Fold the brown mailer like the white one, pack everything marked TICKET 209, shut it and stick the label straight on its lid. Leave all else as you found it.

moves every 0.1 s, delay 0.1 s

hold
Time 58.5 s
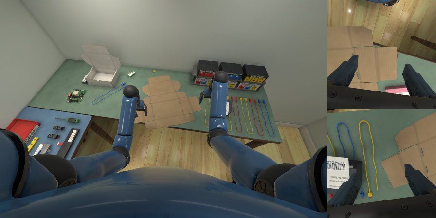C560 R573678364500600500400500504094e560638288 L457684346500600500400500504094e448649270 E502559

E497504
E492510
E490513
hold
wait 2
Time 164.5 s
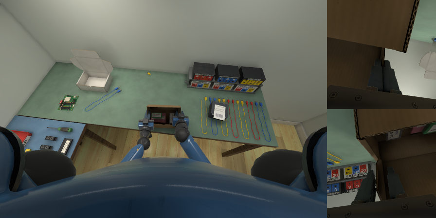C563 R525691341504555584400499506035e562649223 L472691344504520598400501504006e432649223 E500562

R500500500
R500498498
R499490485
R498480471500499500500
R496470467500496498500
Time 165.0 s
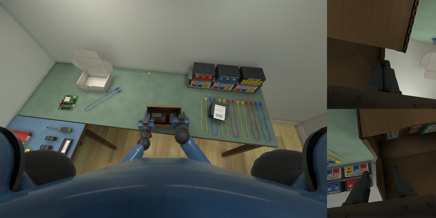C563 R525688336504555584400499505048e564648222 L472691343504519598400501504006e432649222 E500562

R493463470500493496500
R487455477500487494500
R480449485499482491500
R473449495498478489500
R469452504497475488500
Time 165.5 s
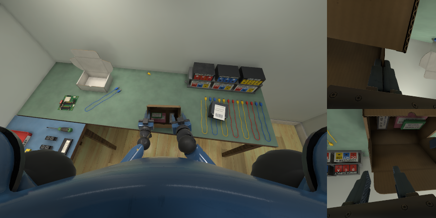C563 R517664324491556582402511482048e575644215 L472691344504519598400501503006e432649223 E500562

R466459516496473487500
R464468526495472487500
R468480535493470487500
R474493540491469487500
R484505537489469489500
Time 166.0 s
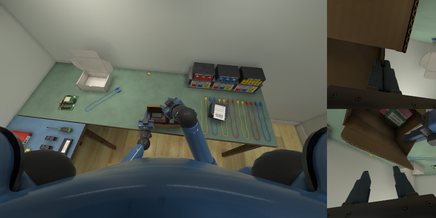C563 R500647336466569564430527433048e555652237 L472691343504519598400501504006e432649223 E500562

R494514529488469491500
R501518518488470492500
R505519508488470493500
R505519497489475495500
R504519488492482496500
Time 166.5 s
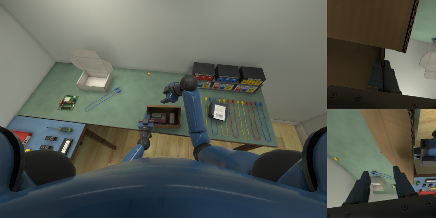C563 R498656347453586521483515403048e544648268 L472691343504519598400501503006e432649222 E500562

R501520481495490498500
R500520480496497499500
R500525484495500500500
R500530491495501500500
R500532500496501500500
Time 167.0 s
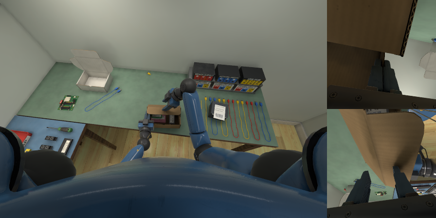C563 R499667339453588506496504400048e545648266 L472691343504519598400501504006e432649222 E500562

R500529507496500499500 L500498503500499500500
R500520506
hold
R500503502501501500500
hold
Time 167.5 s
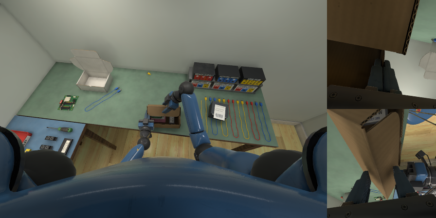C563 R499676341453588501497499400049e546648266 L472691343503520598400501503006e432649223 E500562

R500502501501501500503 L500498500501499500514
hold
hold
R500501501 L500499500
hold
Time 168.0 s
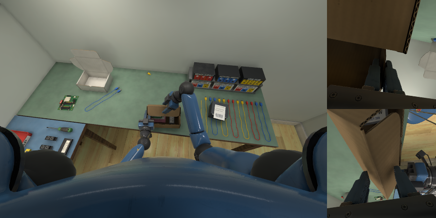C563 R499676341453588501497499400052e546648266 L472691344503519598400501503019e432649223 E500562

hold
L500500497
L499497483
L498493468499501501500
L494492467496504502500
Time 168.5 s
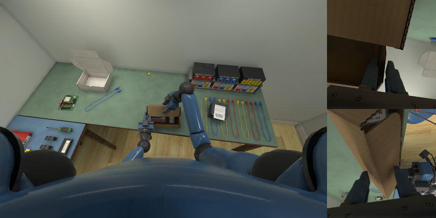C563 R499676341452588501497499400052e545648266 L472690338503519598400501503020e430648221 E500562

R500502500502501499500 L490493474492506502500
R499509494510501499500 L489496486491507502500
R498517488519500499500 L491497495492508502500
R499521485523500499500 L493498499493506502500
R499522486524501499500 L494497499495505502500
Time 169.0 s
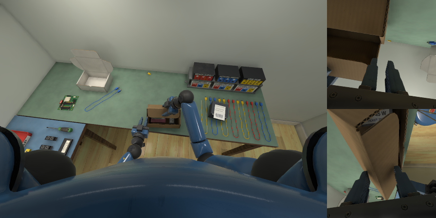C563 R498681337454587517497518402052e547650257 L467687329513533593401498515020e425642206 E500562

R499523488524501499500 L495498500496504501500
R500522489522500500500 L495498500496503501500
R500518490512500500500 L494500500496503501500
R500513491500501500500 L494499500496504501500
R500506492488501500500 L493500500495504502500
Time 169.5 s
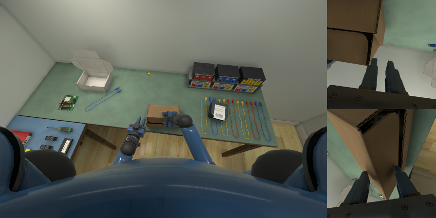C563 R498691331454577544497548413053e556651232 L463686328518541590402498521020e432641202 E500562

R500501493478500501500 L493499499494506502500
R500499494473500501500 L491497498491508502500
R500500495472500501500 L488494498489511503500
R499504495472500501500 L485494497487514504500
R499508496473500500500 L484494496486514504500
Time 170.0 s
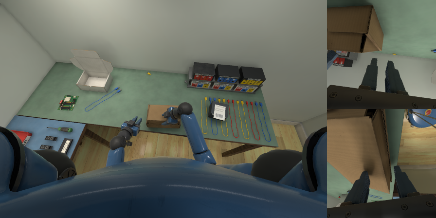C563 R498692328453588508496507400052e551652245 L458684327529556578407498536020e445642201 E500562

R500513496477499500500 L489496497491508502500
R500516497483500501500
R500511498491500500500
hold
R500501498
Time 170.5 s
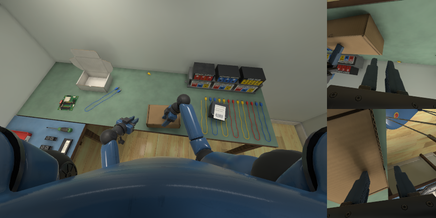C563 R498698326452586480496475403052e547650260 L454683326535564568411500546020e452645208 E500562

hold
R501498499500501500478
R505483499499503502500
R512469499498507506500
R526476497496516512500
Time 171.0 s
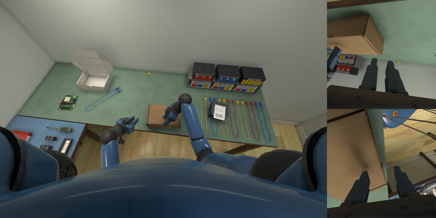C563 R500692326449584481494475403048e547650259 L454683326535564568411500545020e452645208 E500562

R540490496493524518500
R547498496492527521500
R548502497493527522500
R547504499493528521500
R548506500492528521500
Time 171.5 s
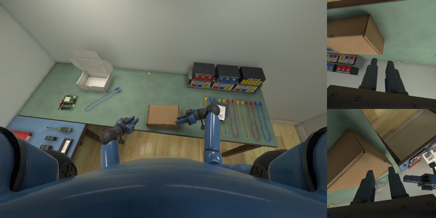C563 R522689324419559503464455418030e552652246 L454683326535564568411500545020e452645208 E500562

R549507501492527521500
R549507501493528521500
R550507501493528521500
R552508501492528521500
R552508501492527521500
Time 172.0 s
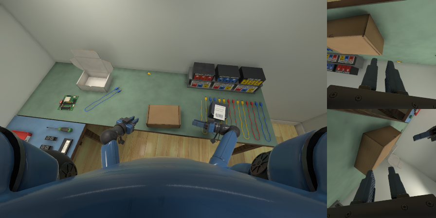C563 R550692324413526543454427450030e551652241 L454683326535564568411500545020e452645208 E500562

R552509501492527521500
R553509501492528521500
R553509501492528521500
R553509501492528521500
R552509500492528522500
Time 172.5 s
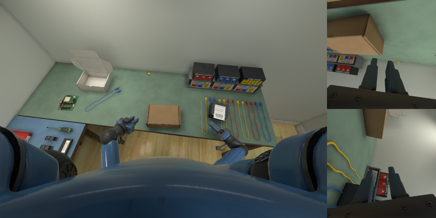C563 R580697324441504581471406483030e555652244 L454683326535564568411500545020e452645208 E500562

R551510499492527522500
R548510498493526520500
R530507499496516512500
R510503500498506504500
hold
